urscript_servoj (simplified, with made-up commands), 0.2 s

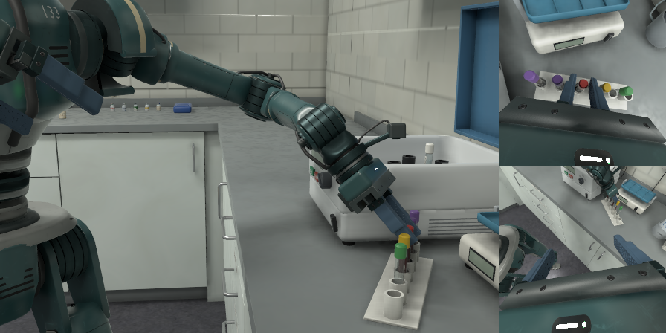R joints 45 42 -22 131 -81 83 -34, 346 -75 287, 5 81 -59, 96 13 26, 110. L joints 46 61 -57 104 -148 63 61, 566 361 79, 67 17 -73, 25 -97 0, 25. Torso joints 479. Camera 868 -372 361, -63 74 -23, 77 64 0
right: servoj([0.7786, 0.7250, -0.3767, 2.2786, -1.4055, 1.4572, -0.5869])
right: rq_move(0)
left: servoj([0.8031, 1.0620, -0.9932, 1.8104, -2.5820, 1.1006, 1.0728])
left: rq_move(198)
set_torso([0.479])

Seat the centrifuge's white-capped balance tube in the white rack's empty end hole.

left: servoj([0.8058, 1.0634, -0.9914, 1.8132, -2.5786, 1.1046, 1.0709])
